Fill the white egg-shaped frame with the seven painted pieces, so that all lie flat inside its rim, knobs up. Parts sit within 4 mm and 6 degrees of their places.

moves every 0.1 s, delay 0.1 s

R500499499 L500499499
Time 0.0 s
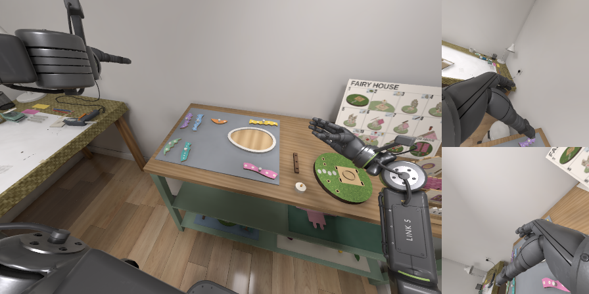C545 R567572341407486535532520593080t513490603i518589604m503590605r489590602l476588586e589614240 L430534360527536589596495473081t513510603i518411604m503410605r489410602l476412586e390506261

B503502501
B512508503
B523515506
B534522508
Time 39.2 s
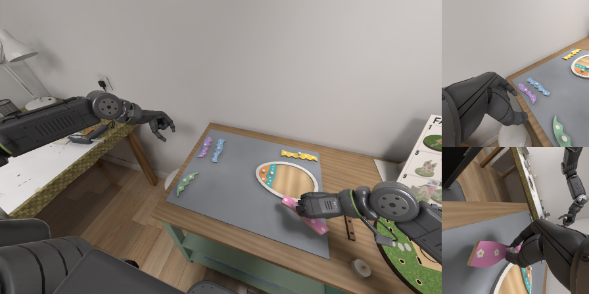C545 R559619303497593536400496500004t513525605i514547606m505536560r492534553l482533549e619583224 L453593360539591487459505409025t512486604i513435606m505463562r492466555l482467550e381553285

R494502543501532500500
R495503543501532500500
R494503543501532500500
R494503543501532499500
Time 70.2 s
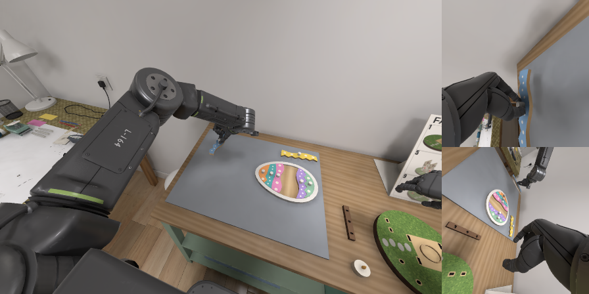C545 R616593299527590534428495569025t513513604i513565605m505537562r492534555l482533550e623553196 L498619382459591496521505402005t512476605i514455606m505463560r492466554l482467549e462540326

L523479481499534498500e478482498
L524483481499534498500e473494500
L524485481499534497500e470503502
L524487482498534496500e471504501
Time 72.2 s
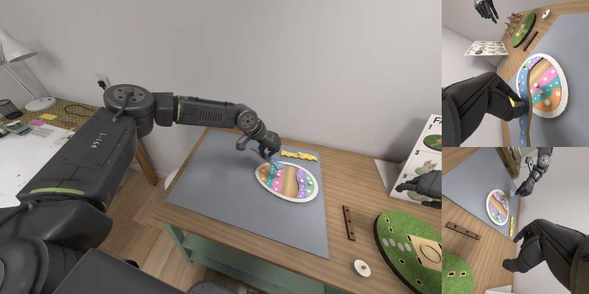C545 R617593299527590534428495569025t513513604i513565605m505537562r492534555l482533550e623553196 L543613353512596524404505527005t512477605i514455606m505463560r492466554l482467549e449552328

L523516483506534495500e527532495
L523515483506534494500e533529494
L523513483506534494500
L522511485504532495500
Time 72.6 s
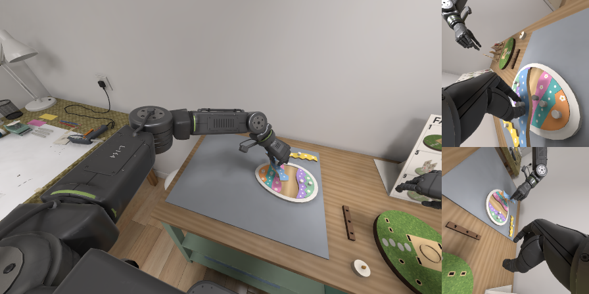C545 R617593299527590534428495569025t513513604i513565605m505537562r492534555l482533550e623553196 L553619346527594522426505568005t512476605i514455606m505463560r492466554l482467549e458564327

L520510487503529496500
L516507489502523498500
L510505492501516499500
L505502495501509499500
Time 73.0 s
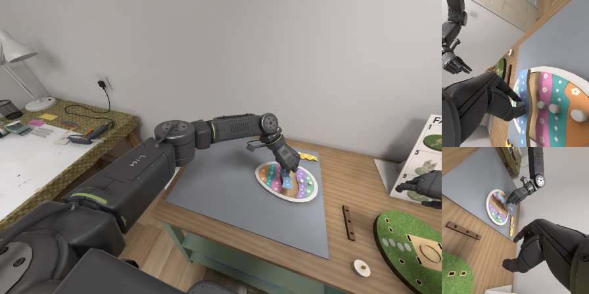C545 R616593299527590534428495569025t513513604i513565605m505537562r492534555l482533550e623553196 L560623342538591515452506588005t512476605i514455606m505463560r492466554l482467549e471571323

hold
hold
hold
hold
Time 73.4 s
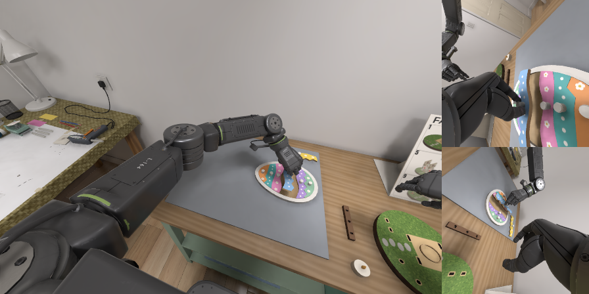C545 R616593299527590534428495569025t513513604i513565605m505537562r492534555l482533550e623553196 L562624340540591511462505593005t512476605i514455606m505463560r492466554l482467549e475571321

hold
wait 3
L501505497498501501500
L504512495497502502500
L504516495
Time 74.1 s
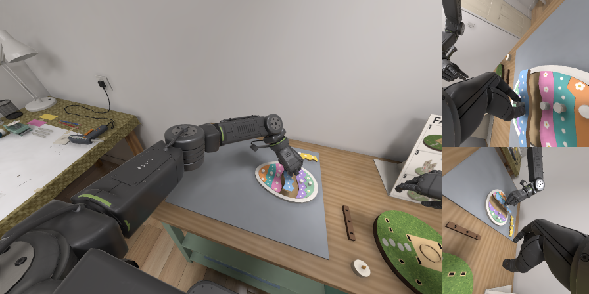C545 R616593299527590534428495569025t513513604i513565605m505537562r492534555l482533550e623553196 L562624340540591511463506593005t512476605i514455606m505463560r492466554l482467549e476572321

L502515497
L500510499
L499507501
L499505500503500499500
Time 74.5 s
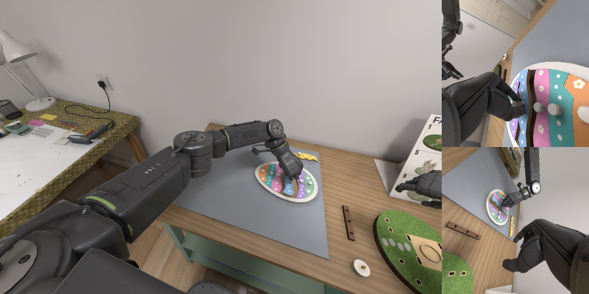C545 R616593299527590534428495569025t513513604i513565605m505537562r492534555l482533550e623553196 L564630339539592508464507593005t512476605i514455606m505463560r492466554l482467549e481574318

L498504499505500498500
L495502498
L492501499
L491500500
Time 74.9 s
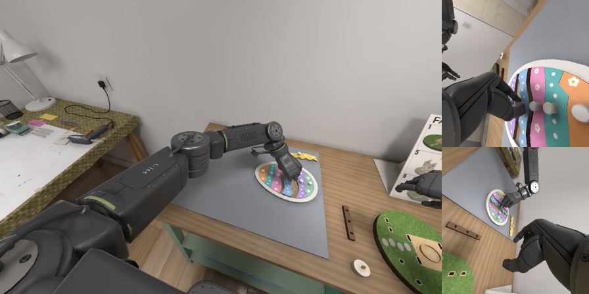C545 R616593299527590534428495569025t513513604i513565605m505537562r492534555l482533550e623553196 L563632340540591512464504593005t513476605i514455606m505463560r492466554l482467549e479575319

L491500501
hold
hold
hold
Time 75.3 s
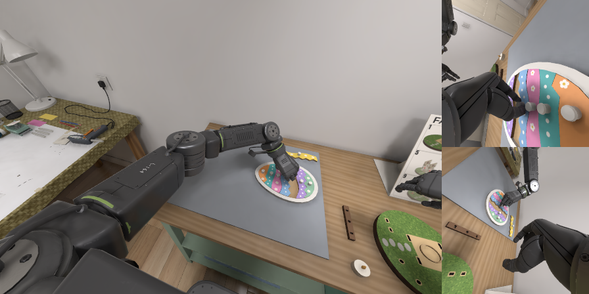C545 R616593299527590534428495569025t513513604i513565605m505537562r492534555l482533550e623553196 L561632340540591512464504593005t513476605i514455606m505463560r492466554l482467549e476576320

hold
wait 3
R494504510500499500500 Lt500498500i500501500
R489510523500498500500 L498500500t500501500i500499500
R483517538500498500500 L498500500
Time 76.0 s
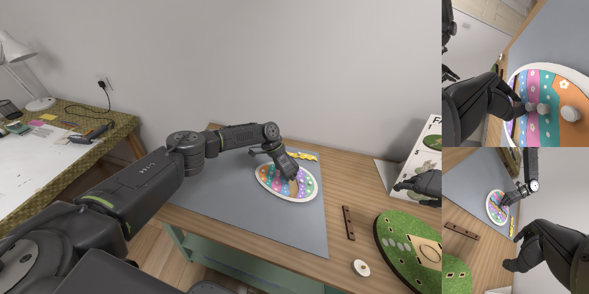C545 R616594301527590535427495568025t513513604i513565605m505537562r492534555l482533550e623552197 L561632340540591512464504593005t512477605i514455606m505463560r492466554l482467549e476576320

R478520547500497499500 L498500500500500501500t500501500i500498501
R476523553501497499500 L499499500t500502500i499497501
R475524554501497500500 Lt500503500i499496500
R475524555501497500500 L499498499t501509499i499489499m500500501r500500501
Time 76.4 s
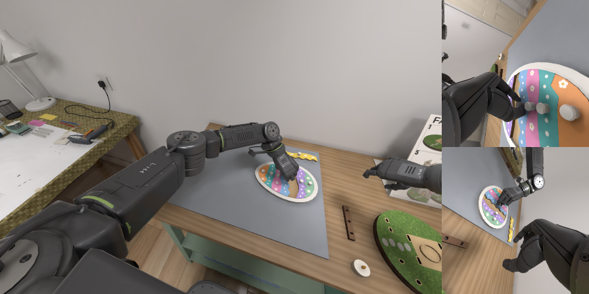C545 R609602318526590535425496566025t513513604i513565605m505537562r492534555l482533550e625546214 L561632340539591512464503593008t512478605i513452607m505463560r492466554l482467549e476575320

R474523555501497500500 L499497499t501515499i499483499l500500501e503495501
R474523555501497500500 L498488499i500484498m500500502r500500501
R474524555501497500500 L496478499500499500500t500505500r500500501
R474523555501497500500 L484466501499496501500t500498501i500497500
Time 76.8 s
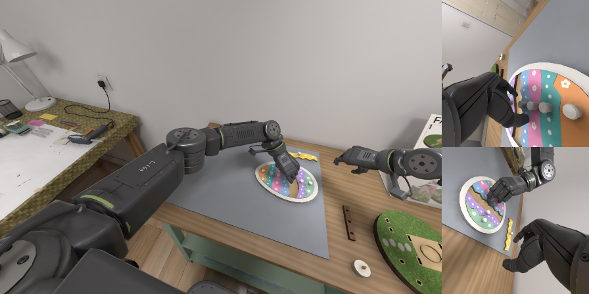C545 R601610337524590536423496563025t513513604i513565605m505537562r492534555l482533550e622545236 L561630340539591512464503593029t513492604i513437605m505463562r492467555l482467549e476574320

R474524555501497499500 L470459503499492500500t500495500
R474523555501497499500e467527557 L454463506499490500500
R475523554501497499500e462530554 L444471508499489500500t500497500
R476523552501497500500 L438479509499489500500
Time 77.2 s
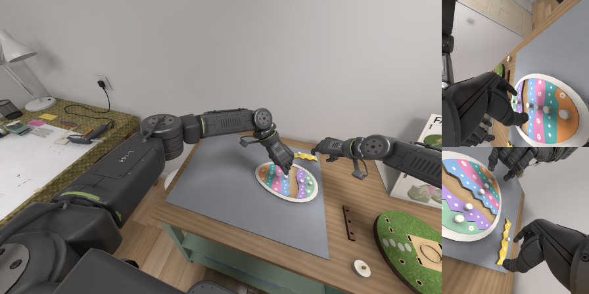C545 R593619356523590536420496560025t513513604i513565605m505537562r492534555l482533550e613553256 L550617342538591515455503589026t513487604i513435606m505463562r492467555l482467550e462567325

R479522547 L436483509499489500500e433486500
R483518535501498500500 L435484509499489500500
R488513523 L435484509499489501500
R493507511 L435484509499489501500
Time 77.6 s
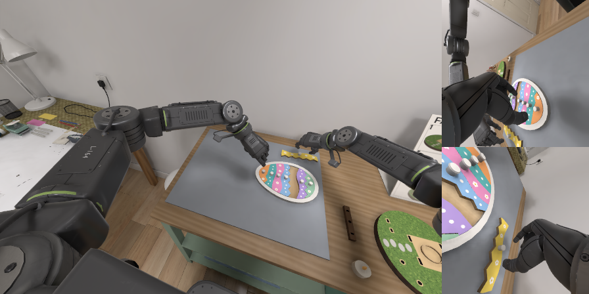C545 R586626371521590537418496558025t513513604i513565605m505537562r492534555l482533550e599563271 L529611345536591520443504582024t513486605i513435606m505463562r492467555l482467550e439562326

L435485510499489501500e444490482
R499500500 L436485510499489500500e447490479
L436485510499489500500e450492476
L436485510499489500500e455493475
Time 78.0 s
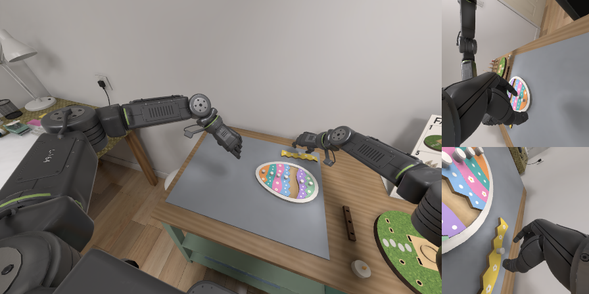C545 R585628374522590537418496557025t513513604i513565605m505537562r492534555l482533550e595567275 L509607349533592524434504575024t513486605i513435606m505463562r492467555l482467550e418559321

L436485510499489501500e457494472
L436485510500488501500e460492471
L436485510500488501500
L437484510499489500500
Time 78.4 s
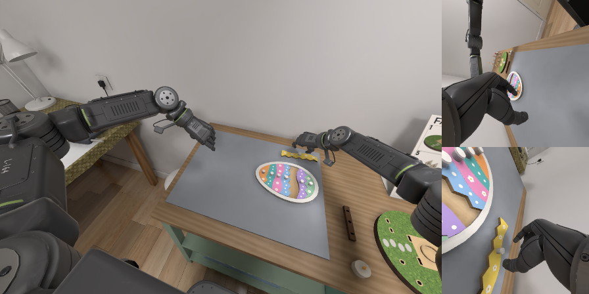C545 R585628374522590538418496557025t513513604i513565605m505537562r492534555l482533550e595566275 L484601354528592528423504564024t513486605i513435606m505463562r492467555l482467550e402556311

L437484509499489500500
L440485509499489500500
L445486508500490501500
L457490506500492501500
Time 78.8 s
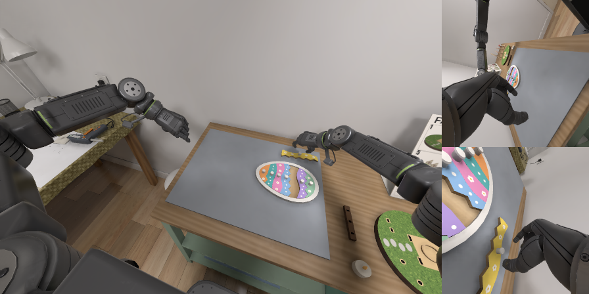C545 R586627374522590538418496557025t513513604i513565605m505537562r492534555l482533550e595566275 L463595357525592531415506553024t513486605i513435606m505463562r492467555l482467550e391554300

L471492504500495501500
L485496502
hold
hold
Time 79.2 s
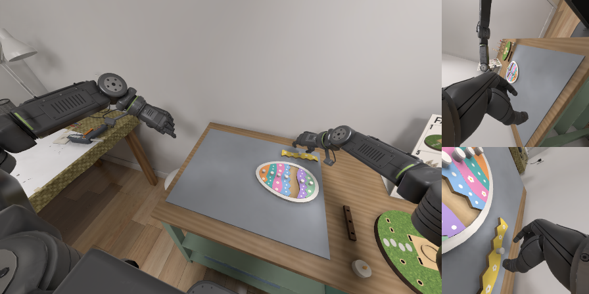C545 R586627374522590538418496557025t513513604i513565605m505537562r492534555l482533550e595566275 L453593359523592532412505548024t513486605i513435606m505463562r492467555l482467550e387554295

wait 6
R501499498 L502499498
L503499498
hold
R501499498
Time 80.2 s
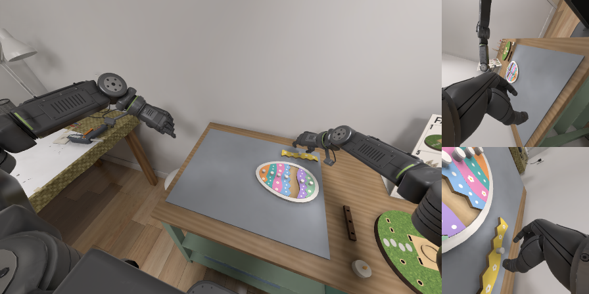C545 R586627374522590538418496557025t513513604i513565605m505537562r492534555l482533550e595566275 L453593359522592532412505548024t513486605i513435606m505463562r492467555l482467550e387554295

hold
hold
R500505497t500502500
R500511496501501500500t500506500i499496500
R500514496
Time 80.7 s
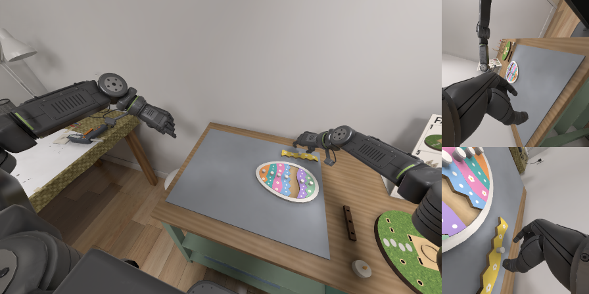C545 R586627374522590538418496557024t513513604i513565605m505537562r492534555l482533550e595567275 L453593359522592532412505548024t513486605i513435606m505463562r492467555l482467550e387554295

R500512497t500505500i500496500
R500508498t500504500i500496500
R500504498t500504500i500496500
Rt500504500i500496500
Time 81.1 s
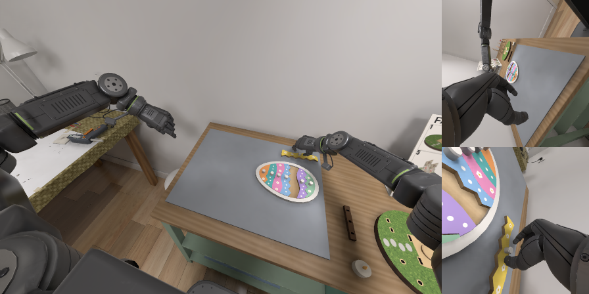C545 R586632373522590538419495558015t513520604i513560605m505537562r492534555l482533550e595569274 L453593359522592532412505548024t513486605i513435606m505463562r492467555l482467550e387554295

R500500498t500504500i500496500
Rt500504500i500496500
Rt500504500i500496500
Rt500504500i501496500
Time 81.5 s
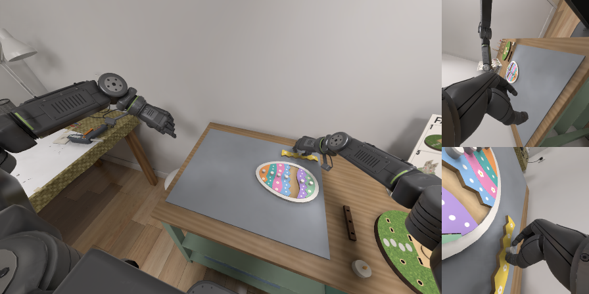C545 R586633373522590538419495558008t513525604i513555605m505537562r492534555l482533550e595570274 L453593359522592532412505548024t513486605i513435606m505463562r492467555l482467550e387554295

Rt500504500i501496500
Rt500504500i501496500
Rt500501500i500499500
Rt500502499i500498499m500500499
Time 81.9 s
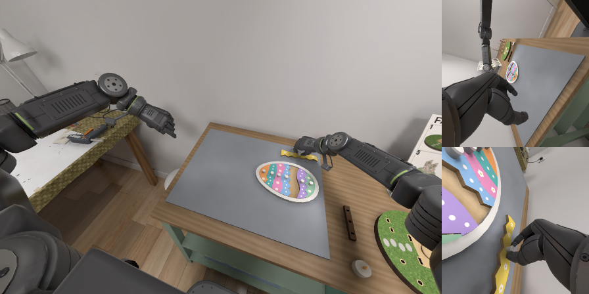C545 R586633373522590538419495558003t513528605i514552606m505537562r492534555l482533550e595570274 L453593359522592532412505548024t513486605i513435606m505463562r492467555l482467550e387554295

Rt500504499i500497499r500500499l500500499
Rm500500498
hold
R500497498r500500499l501500499
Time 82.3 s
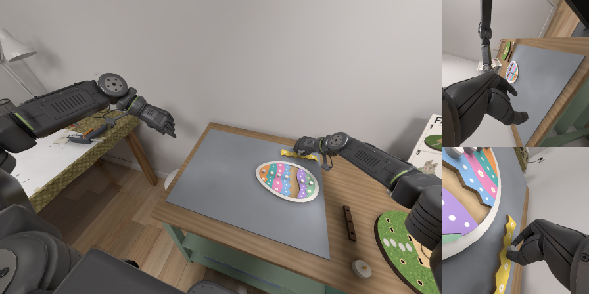C545 R586633373522590538419495558002t513529605i513551605m505537561r492534554l482533549e595570274 L453593359522592532412505548024t513486605i513435606m505463562r492467555l482467550e387554295

R500493498
R501483498499502500500
R501471499498504501500e505478500
R499462497495510504500e506465501
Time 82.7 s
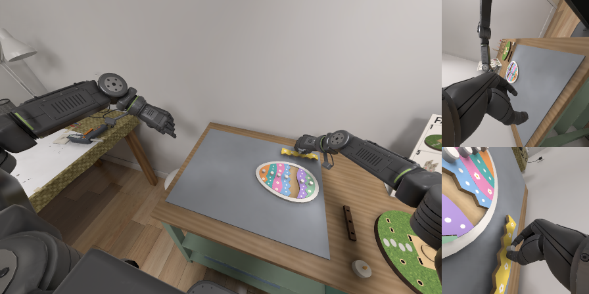C545 R586630373523590537419496559002t513529605i513551605m505537560r492534553l482533548e596568274 L453593359522592532412505548024t513486605i513435606m505463562r492467555l482467550e387554295

R496457494492518507500
R494457488491525509500
R492459482492530508500
R490464477495532506500e498435493
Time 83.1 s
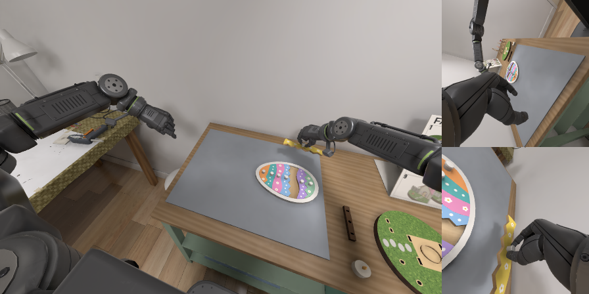C545 R585618371522594527431496572002t513529605i513551605m505537560r492534553l482533548e598554274 L453594359522592532412505548024t513486605i513435606m505463562r492467555l482467550e387554295

R489471474497533504500e488435495
R488480472499533501500e483446497
R488489472500533498500e486464498
R487499472501533495500e494488500
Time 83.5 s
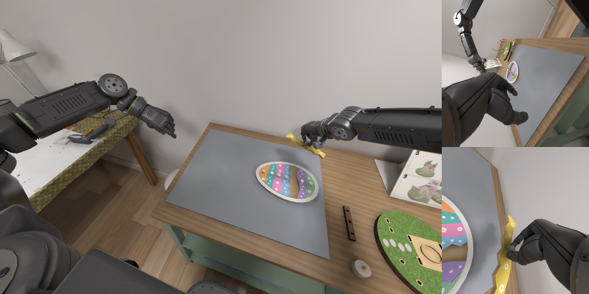C545 R581607362526596512468497595002t513529605i513551605m505537560r492534553l482533548e596531272 L453593359523592532412505548024t513486605i513435606m505463562r492467555l482467550e387554295

R487507474502533494500e497506505
R487514475502533493500e496520511
R487521475501533492500e490526517
R486525474500533492500e483527521
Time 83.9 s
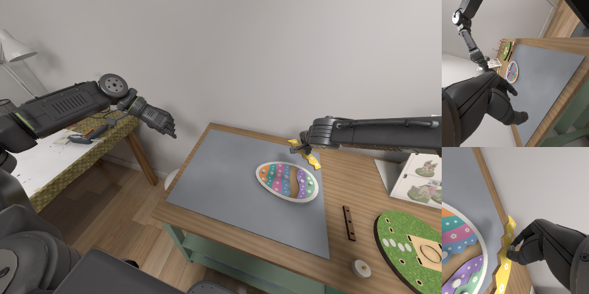C545 R576610353536593501507496600002t513529605i513551605m505537560r492534553l482533548e594529272 L453594359522592532412505548024t513486605i513435606m505463562r492467555l482467550e387554295

R486528474499533493500
R486527474498533495500
R488524475498532497500
R490519478498527498500e475514516
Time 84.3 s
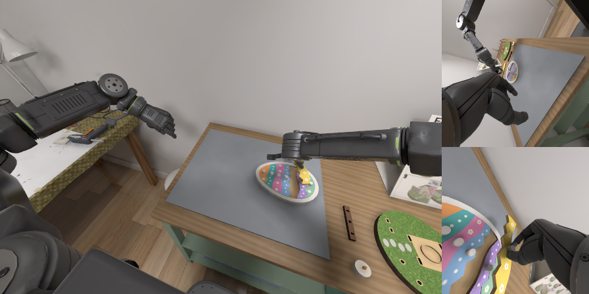C545 R572619344540590485544495590002t513529605i513551605m505537560r492534553l482533548e588538279 L453594359522592532412505548024t513486605i513435606m505463562r492467555l482467550e387554295

R493513483499520499500e478505512
R495507489499513499500e480498509
R498502494
hold
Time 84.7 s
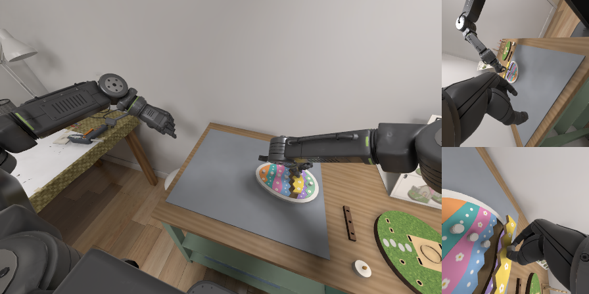C545 R570623338537590475563495577002t513529605i513551605m505537560r492534553l482533548e581540284 L453593359522592532412505548024t513486605i513435606m505463562r492467555l482467550e387554295

hold
hold
hold
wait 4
R500508499499500505500
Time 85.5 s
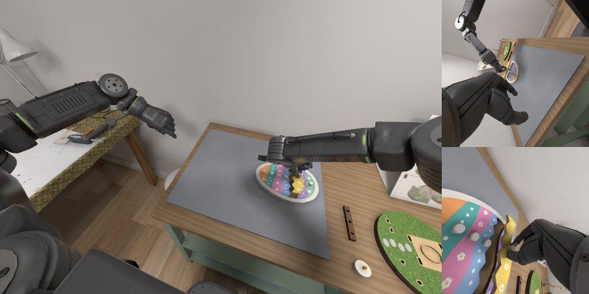C545 R570623338537589475564496577002t513529605i513551605m505537560r492534553l482533548e580540284 L453594359522592532412505548024t513486605i513435606m505463562r492467555l482467550e387554295

R500515499498499510500
R501519499
R501516499
R500511500500500502500
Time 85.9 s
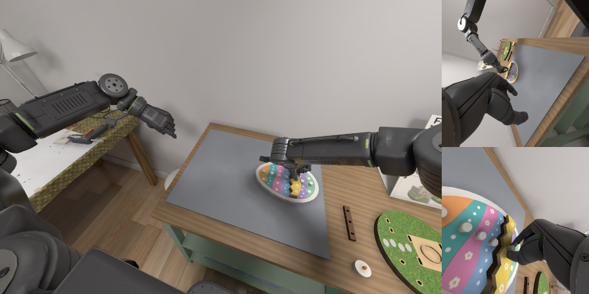C545 R569628338529592473564502577002t513529605i513551605m505537560r492534553l482533548e582543283 L453593359522592532412505548024t513486605i513435606m505463562r492467555l482467550e387554295

R500507500501500501500
R500505500503500500500
R501504498506500499500
hold
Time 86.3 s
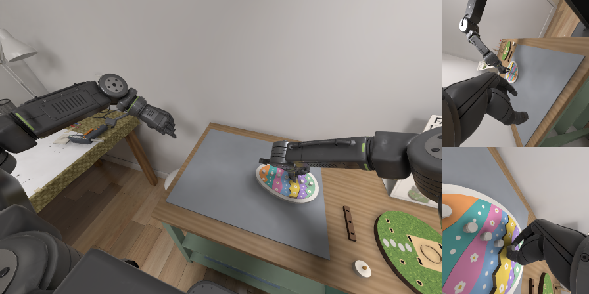C545 R569631338529592475564501577002t513529605i513551605m505537560r492534553l482533548e582545284 L453594359522592532412505548024t513486605i513435606m505463562r492467555l482467550e387554295

R500501498503500499500
hold
hold
hold
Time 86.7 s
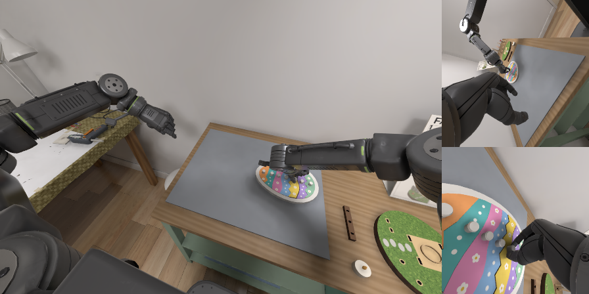C545 R569632338530593478564498577002t513529605i513551605m505537560r492534553l482533548e582545284 L453594359522592532412505548024t513486605i513435606m505463562r492467555l482467550e387554295

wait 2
R501500499t500501500i500499500
R501501499t499500500i500499500
Rt500499500i500501500
R501498498t500498500i500502500
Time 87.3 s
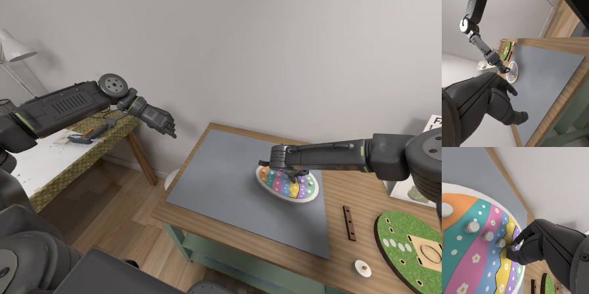C545 R569632338530593478564498577003t513529605i513552606m505537560r492534553l482533548e582546284 L453594359522592532412505548024t513486605i513435606m505463562r492467555l482467550e387554295

R501489498501500501500t501498500i500503500
R502478497501499501500t500497500i500503500
R510465491500496500500t500491500i500508500m500500501r500500501l500500501e515471487
R520456482500492499500t500486500i500513500e524461478
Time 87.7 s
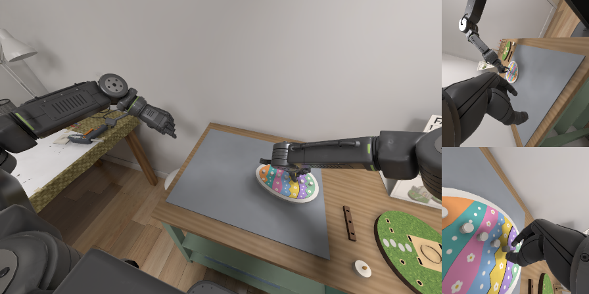C545 R569629338529593479563498577006t513526605i513554606m505537560r492534553l482533548e583543283 L453594359522592532412505548024t513486605i513435606m505463562r492467555l482467550e387554295

R532456472500489499500t500483500i499516500m500500502r500500502l500500501
R541462465500488499500t500485500i499513500l500500501
R546468461500488499500
R547471460500488499500e544476444
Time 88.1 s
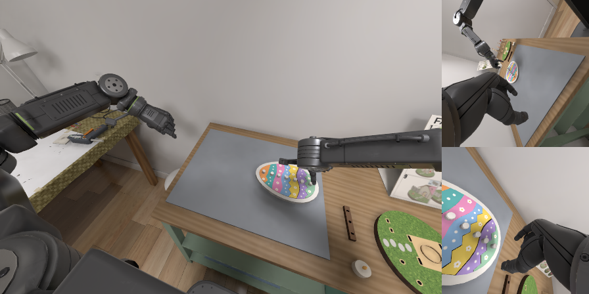C545 R579615331533593483554497584032t513509605i513571606m505537562r492534555l482533549e595530272 L453594359523592532412505548024t513486605i513435606m505463562r492467555l482467550e387554295

R547473459499488499500
R547474459499488499500e546497429
R547474458499488499500e549515419
R547474459500489499500e546533413
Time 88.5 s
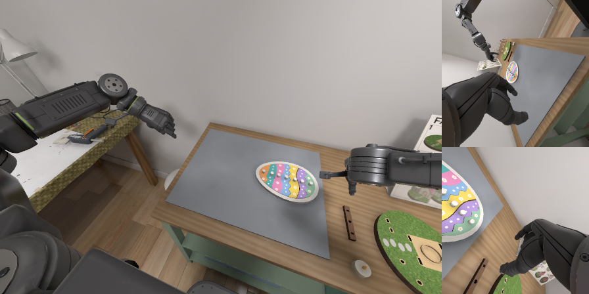C545 R597604316536592488539496592038t513504605i512574606m505537562r492534555l482533550e611524251 L453593359523592532412505548024t513486605i513435606m505463562r492467555l482467550e387554295

R545475461500489499500e536543414
R542477464500490499500e524545421
R533482471500492499500e513536438 L500499499
R523488480500495499500e505525461
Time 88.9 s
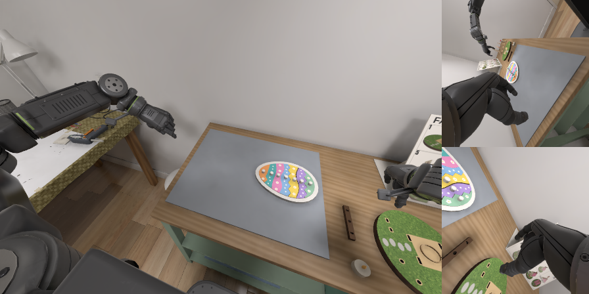C545 R612595303538592494526496596038t513504605i512574606m505537562r492534555l482533550e624537221 L453593360523592532412505548024t513486605i513435606m505463562r492467555l482467550e387554295

R512493489
R506497495500499499500
hold
hold
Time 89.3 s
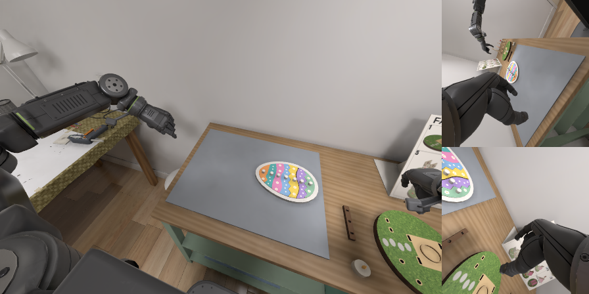C545 R616593299539592495523496597038t513504605i512574606m505537562r492534555l482533550e625543210 L453593360522592532412505548024t513486605i513435606m505463562r492467555l482467550e387554295

R500499499
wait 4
R499500499
hold
hold
hold
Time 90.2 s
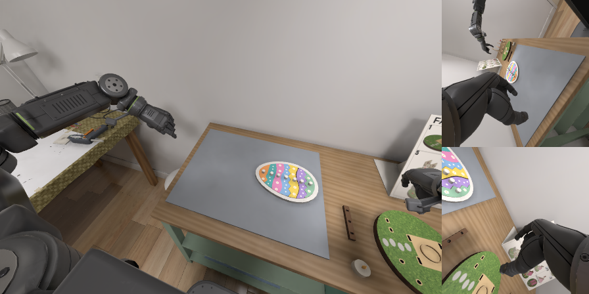C545 R616593299539592495523496597038t513504605i512574606m505537562r492534555l482533550e625543210 L453593360522592532412505548024t513486605i513435606m505463562r492467555l482467550e387554295

hold
hold
hold
hold
